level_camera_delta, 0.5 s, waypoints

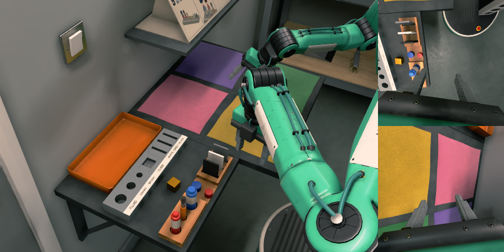R 191 827 1085, -55 83 13, -81 -56 16, 60. L 167 712 653, 0 100 1, 75 0 -66, 60. Base. Camera 947, 1 69 72, 100 -2 0

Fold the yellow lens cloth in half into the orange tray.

R601517494477527437500 L500500500 B500500500
